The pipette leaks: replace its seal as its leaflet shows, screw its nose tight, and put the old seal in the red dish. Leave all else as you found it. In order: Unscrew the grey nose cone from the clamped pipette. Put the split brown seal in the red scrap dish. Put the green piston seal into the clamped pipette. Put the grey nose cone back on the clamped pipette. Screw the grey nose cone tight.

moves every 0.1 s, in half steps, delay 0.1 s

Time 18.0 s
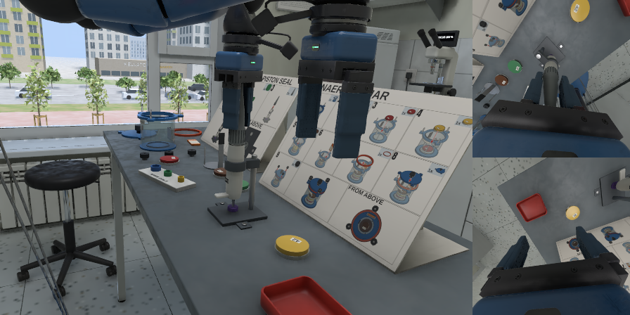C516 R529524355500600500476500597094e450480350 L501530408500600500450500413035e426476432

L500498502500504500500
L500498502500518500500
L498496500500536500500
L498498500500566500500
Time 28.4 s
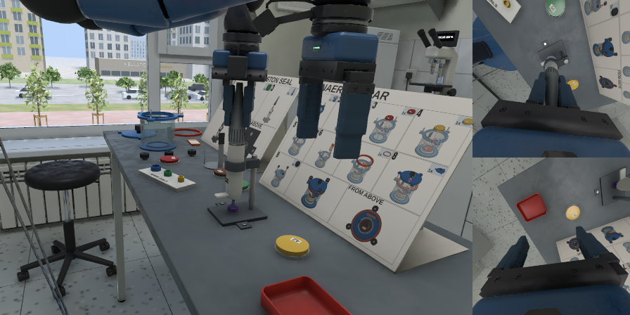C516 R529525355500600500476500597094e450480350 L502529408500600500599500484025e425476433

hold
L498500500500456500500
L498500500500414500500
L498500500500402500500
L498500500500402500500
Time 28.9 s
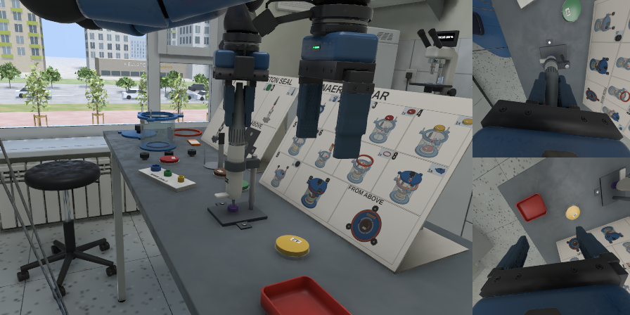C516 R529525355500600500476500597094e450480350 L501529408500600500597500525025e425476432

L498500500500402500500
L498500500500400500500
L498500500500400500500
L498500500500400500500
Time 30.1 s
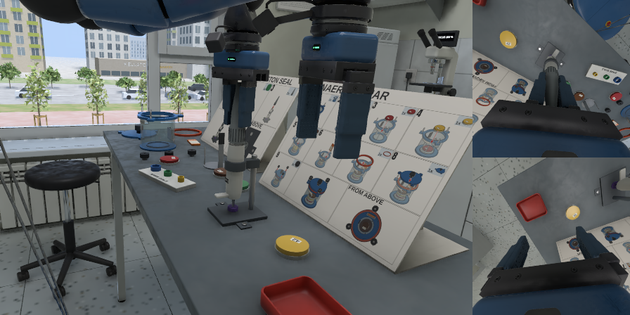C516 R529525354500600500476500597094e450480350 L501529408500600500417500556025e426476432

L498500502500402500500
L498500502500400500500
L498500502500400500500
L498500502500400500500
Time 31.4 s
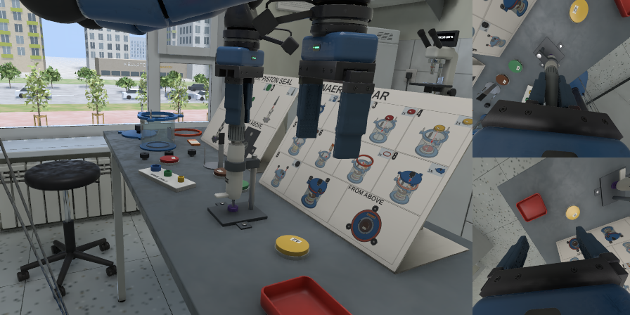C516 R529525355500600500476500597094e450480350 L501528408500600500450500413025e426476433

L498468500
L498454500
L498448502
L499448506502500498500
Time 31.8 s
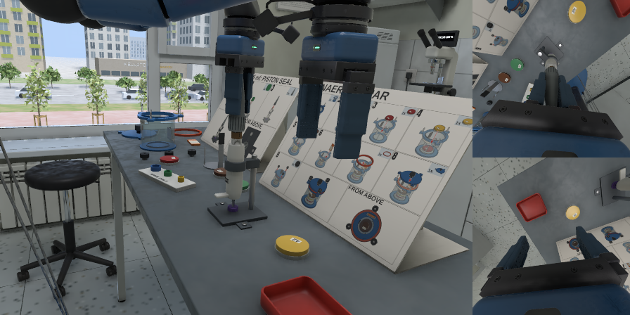C516 R529525355500600500476500597094e450480350 L501522408500600500450500413025e426475432

R498498502500500500460 L495452513
R492498517500500500460 L491468529
R482498536500500500460 L488486548502500498500
R471494560500500500460 L482496569501500492500
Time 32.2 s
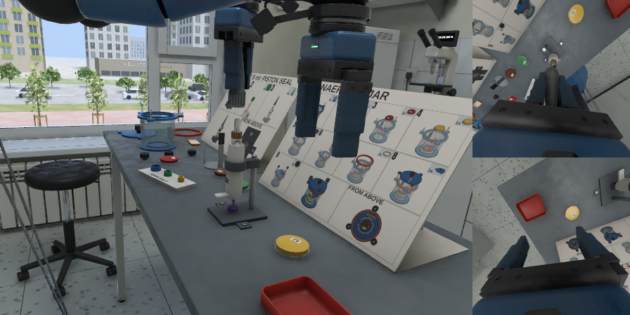C516 R528524356500600500476500597092e450480351 L500512411501600500450501413025e426476433

R459492579500500500463 L480498585501500488500
R455490592 L477500595501500488500
R453492596 L474500598503500488500
R453492594 L474502598503500490500
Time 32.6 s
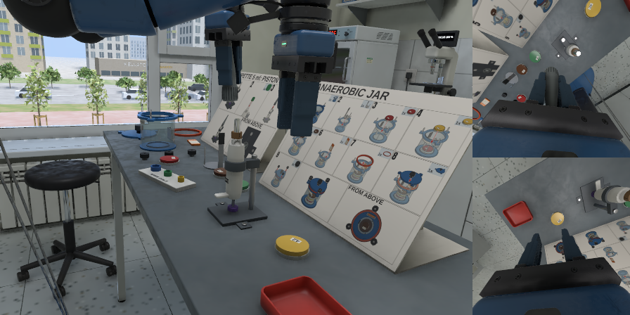C516 R520523372500600500476500597040e444484357 L496512429509600501450505413025e418484442

R453492594 L476502598503500492500
R455492594502500500500 L476500598505500493500
R456494590502500498500 L474500600505500495500
R463494577 L474502600506500497500
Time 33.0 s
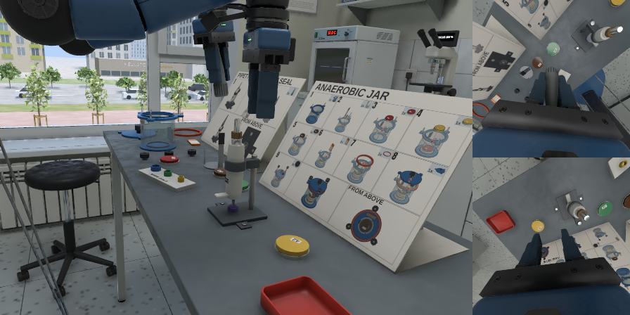C516 R509521393501600500476500597040e438486365 L490512451516599503451511414025e409490451

R471496558 L474502598504500498500
R482502536500500502500 L474500598504498500500
R490510517 L474500598
R497510506500500502500 L474500598504500502500
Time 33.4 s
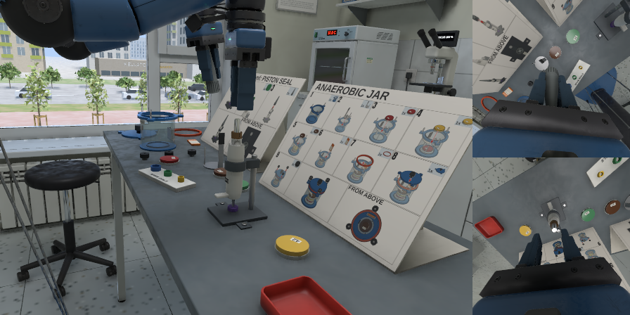C516 R503521407501600500476500597040e435487370 L484512473518598506451514414025e404492458

R498506502 L471500596
L473502592502500502500
L476502583500500504500
L481500563
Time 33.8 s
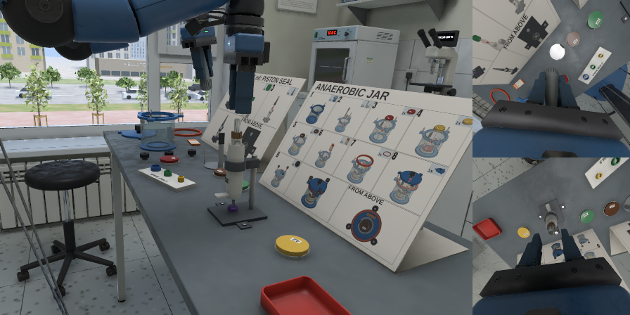C516 R502522408500600500476500597040e435486371 L477513494517598507451515414025e401493465

L489498540
L494498519
hold
hold
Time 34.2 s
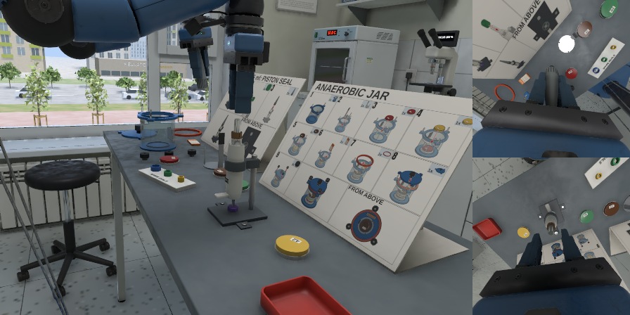C516 R502522408500600500476500597040e435487371 L474513504516599507451514414025e402492469

hold
R498514500
R498530498
R498542498
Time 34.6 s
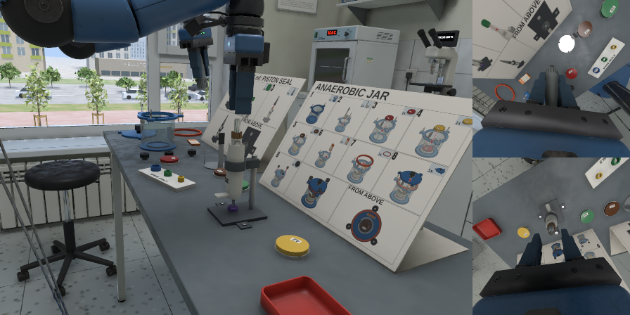C516 R502524408500600500476500597040e435487370 L474513504516598507451514414025e401492469

R500548498
R498540498
R498526500
R500512500
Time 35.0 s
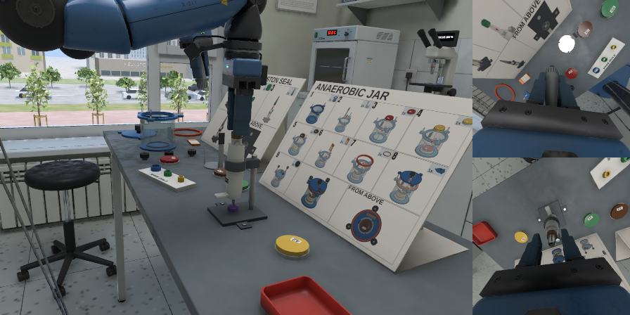C516 R502533407500600500476500597040e433488369 L474513504516598507451514414025e401492469

hold
hold
R500498500500500500460
hold
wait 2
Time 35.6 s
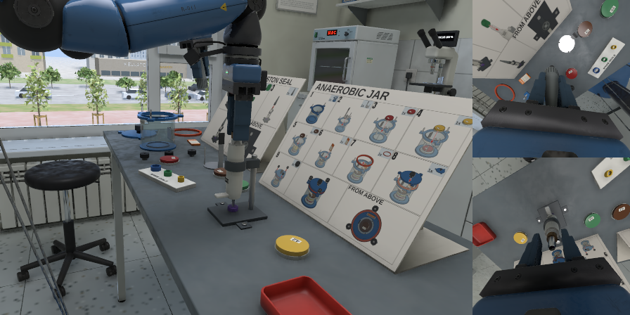C516 R502535407500600500476500597040e432488369 L474513504516598507451514414025e401492469

hold
hold
hold
hold
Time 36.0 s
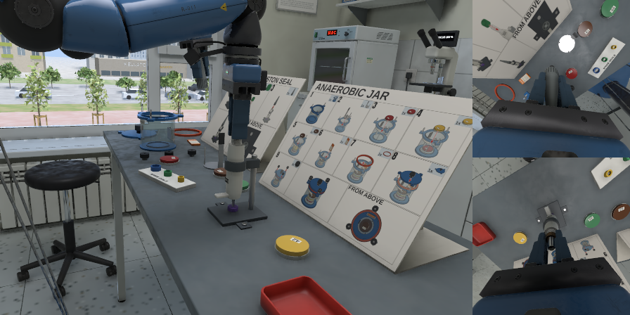C516 R502535408500600500476500597019e432488369 L474513504516598507451514414025e401492469

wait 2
R500480498
R500460498
R500448498
R500446496
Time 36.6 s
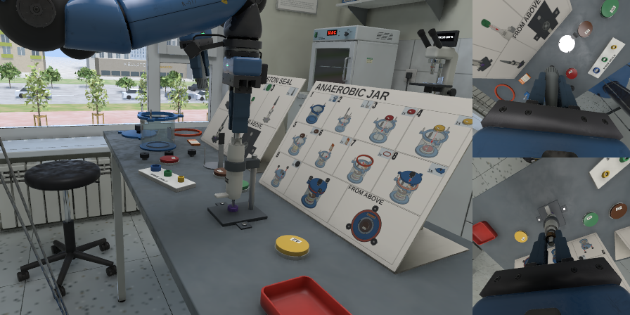C516 R502530408500600500476500597019e433488370 L474513504516599507451514414025e401492469

R502458486500500498500
R509476475502500498500
R511502460
R516526448498500502500
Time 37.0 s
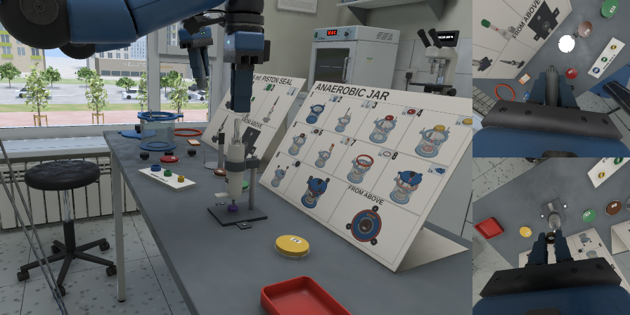C516 R503521404501600500476500597019e434487369 L474513504516598507451514414025e401492469

R520542431
R524550418
R528554412
R527554410
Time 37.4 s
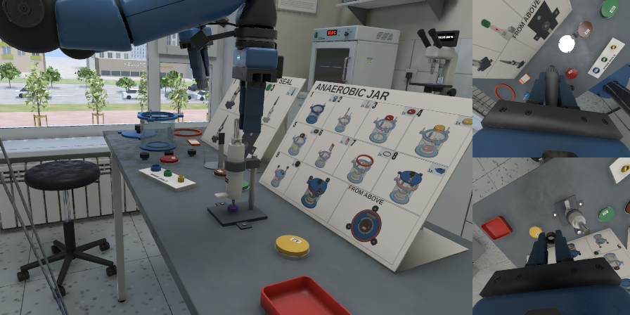C516 R507530390500600500476500597019e434489363 L474513504516598507451514414025e401492469

R527554408500500498500
R527554410
R528554412
R527552410
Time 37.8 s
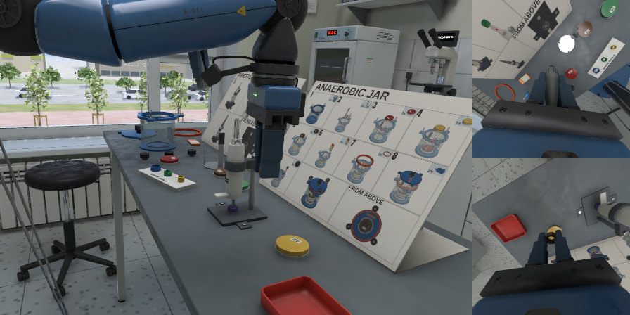C516 R514542370500600500476500597019e435489355 L474513504516598507451514414025e401492469

R527552410
R528554412500500498500
R528550414
R525546420
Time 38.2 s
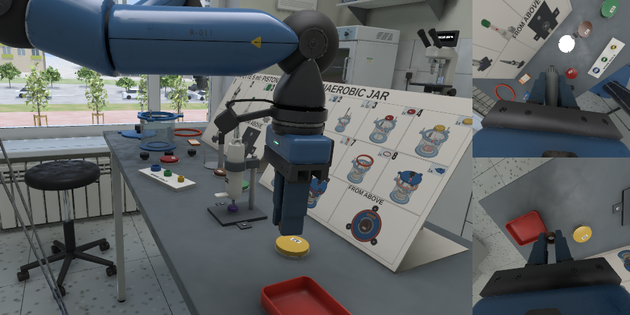C516 R520555350500600500476500597019e440487348 L474513504516598507451514414025e401492469

R519534441
R514522462
R508508481498500498500
R502500496
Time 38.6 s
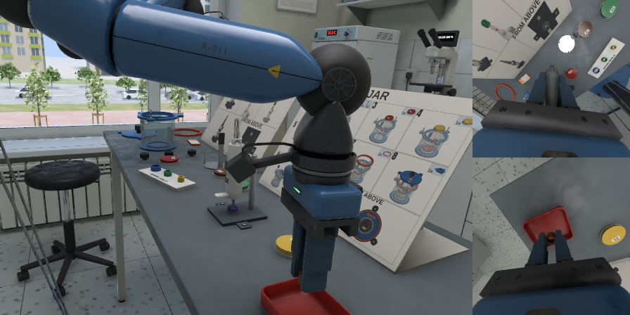C516 R525563336501600500476500597019e448482343 L474513504516598507451514414025e401492469

R498498500500500498500
hold
hold
R500512500500500502500
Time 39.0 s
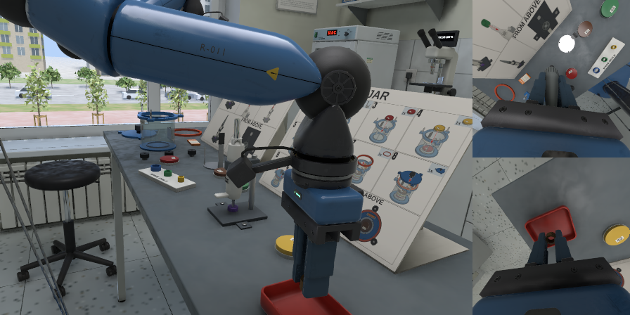C516 R525563336502600500476501597019e447482342 L474513504516598507451514414025e401492469

R500526500
R500536500500500502500
R498542500500500502500
R500534500
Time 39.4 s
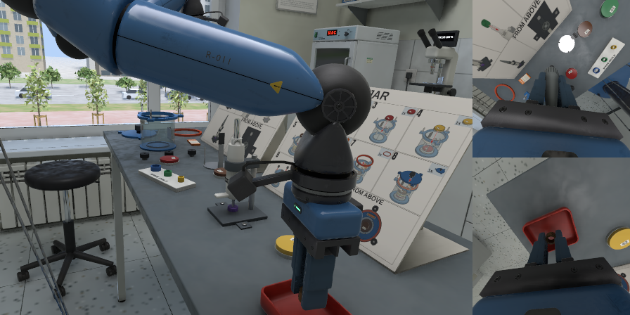C516 R525568336500600500476500597019e451479342 L474513504516598507451514414025e401492469

R500522500500500500512
R500510500
hold
hold
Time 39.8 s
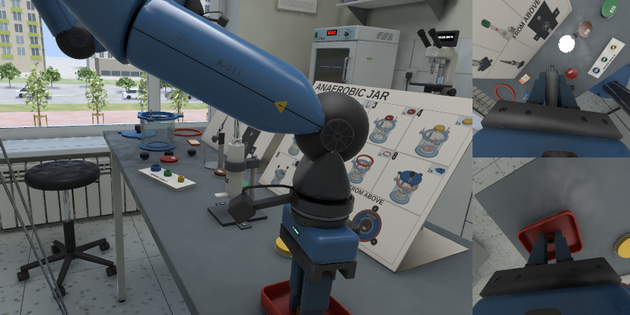C516 R525574336500600500476500597019e456474342 L474513504516598507451514414025e401492469

hold
hold
hold
hold
R500480500
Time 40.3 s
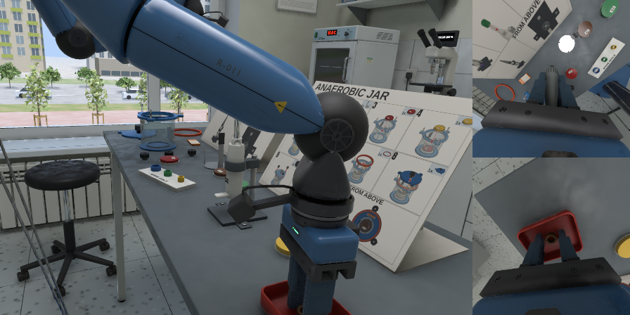C516 R525574336500600500476500597031e456474342 L474513504516598507451514414025e401492469

R500460500
R494448503
R489442509500500500509
R479452523
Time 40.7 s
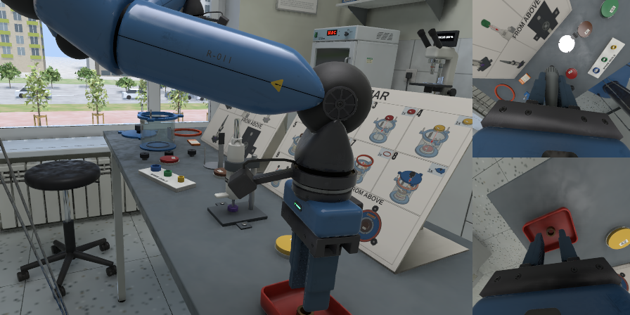C516 R524565336500600500476500597031e450480342 L474513504516599507451514414025e401492469

R466468538
R454488556
R446500567
R436504574
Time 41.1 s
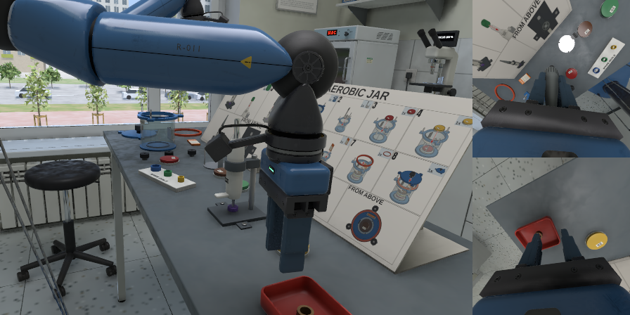C516 R516559346500600500476500597040e438488346 L474513504516599507451514414025e401492469

R431506579
R429506581
R431506581
R431506581
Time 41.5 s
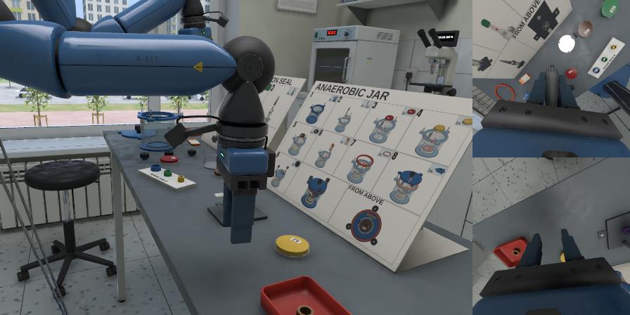C516 R501560363500600500476501597040e424495351 L474513504516598507451514414025e401492469

R433506581
R436506584
R440506588
R445504591
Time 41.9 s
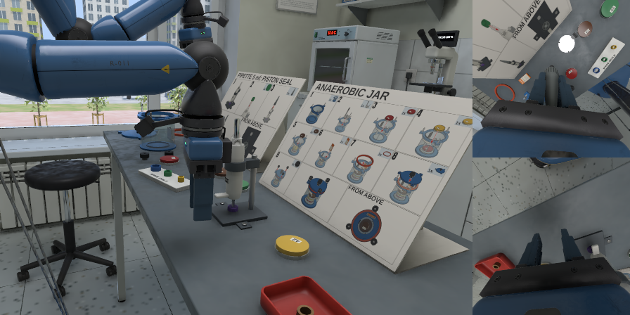C516 R486562381500600499476501597040e412498354 L474513504516598507451514414025e401492469

R451504593
R457504596
R462502599
R468500603
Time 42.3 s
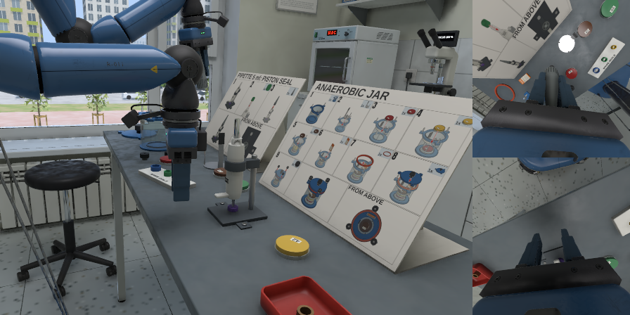C516 R475563402500600499476501597040e408498357 L474513504516598507451514414025e401492469

R472500604
R472500604
R472500604
R472500602
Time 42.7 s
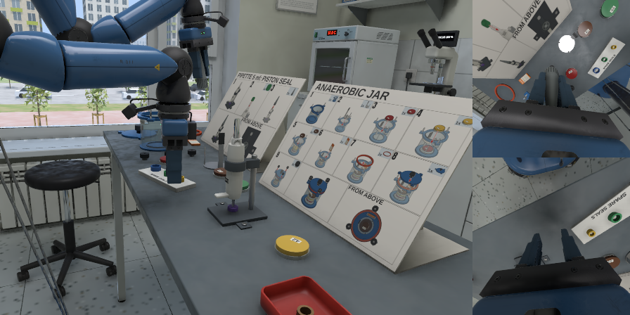C516 R468563425500600499476501597040e412496367 L474513504516598507451514414025e401492469

R474500602
R474500598
R476498587
R482498565
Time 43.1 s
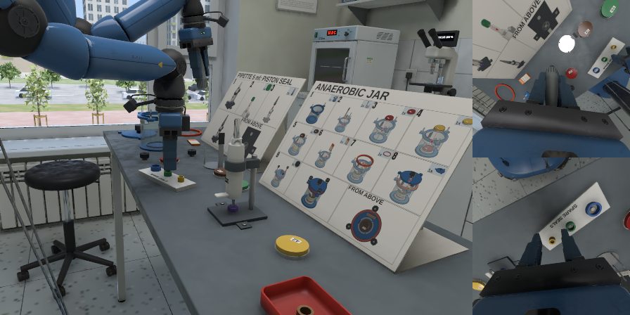C516 R462563447500600499476501597040e417491381 L474513504516598507451514414025e401492469

R489498540
R494500519
R499498508
hold
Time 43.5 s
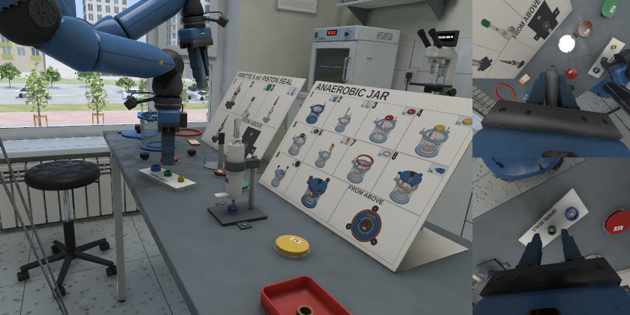C516 R459563455500600500476500597040e418486389 L474513504516598507451514414025e401492469

R500500500
hold
hold
hold
R498510500
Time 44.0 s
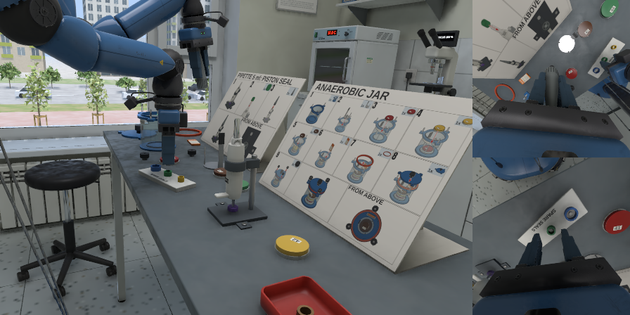C516 R459563455500600500476500597040e418486389 L474513504516598507451514414025e401492469

R498522498
R500530498
R500532500
R500526502
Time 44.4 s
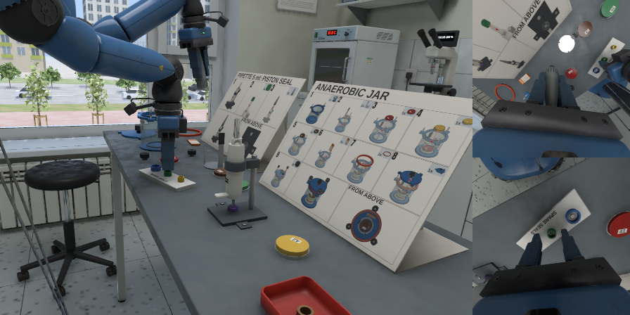C516 R459568455500600500476500597040e419485390 L474513504516598507451514414025e401492469

R500518500
R498510498
hold
hold
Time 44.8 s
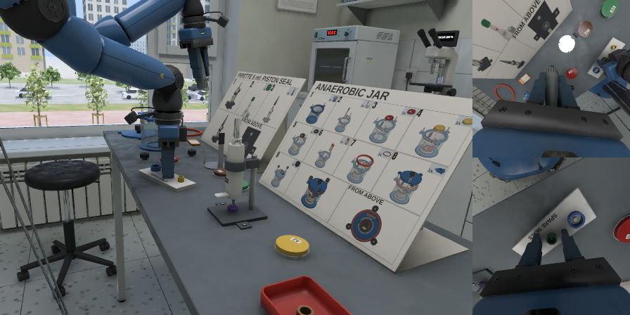C516 R459572455500600500476500597040e420484392 L474513504516598507451514414025e401492469

R500500500500500500460
R500500500
hold
hold
hold
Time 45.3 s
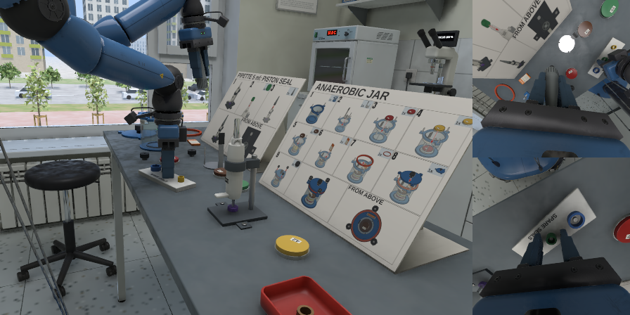C516 R459572455500600500476500597029e420484392 L474513504516598507451514414025e401492469

hold
hold
hold
R500482500
R502462498
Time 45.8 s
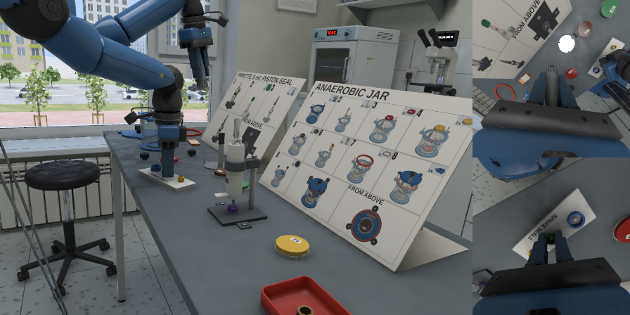C516 R459572455500600500476500597019e420484392 L474513504516598507451514414025e401492469

R507444491
R516434480
R532436462
R546442446
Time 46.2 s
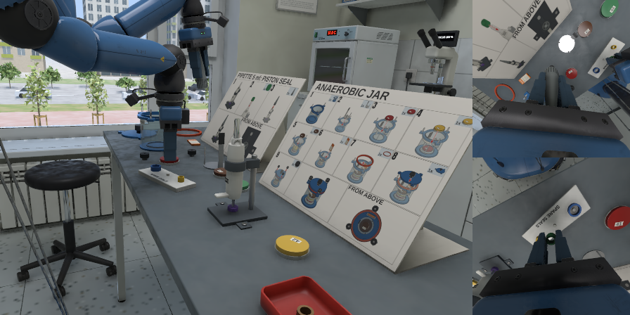C516 R462559452500600500476500597019e418487387 L474513504516598507451514414025e401492469

R555444437
R557444435
R557446435
R557446435
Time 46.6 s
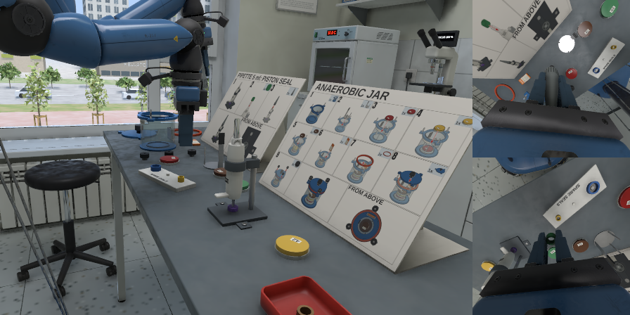C516 R474546438500600501476499597019e420490379 L474513504516598507451514414025e401492469

R557444435
R559444435
R557444435
R557444435
